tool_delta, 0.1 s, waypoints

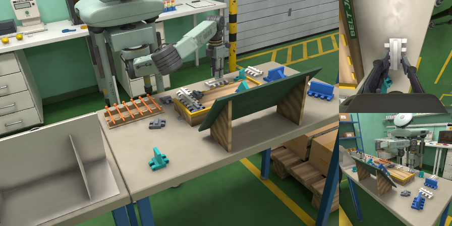R 173 564 1296, 0 100 0, -48 0 88, 32. Base. Camera 1462, -5 51 86, 99 10 0

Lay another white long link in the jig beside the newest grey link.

R500500518500500499500 B500500500
